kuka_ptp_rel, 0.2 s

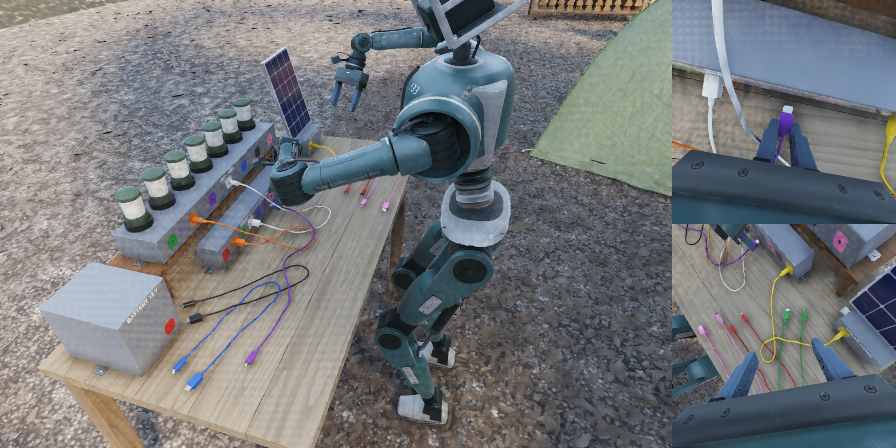R joints 106 83 -104 114 109 -68 -38, 417 -310 227, 20 43 -88, 91 -42 0, 75. L joints 74 21 -95 86 60 -73 71, 521 55 45, 28 0 -96, -1 -100 0, 17. Torso joints 418. Base. Camera -26 1058 813, 27 -75 -61, -95 -31 -5

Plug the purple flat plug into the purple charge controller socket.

L: PTP_REL {A1 0.41, A2 -1.81, A3 1.63, A4 -5.85, A5 5.53, A6 -1.45, A7 -5.72}
L: GRIP(0.0)
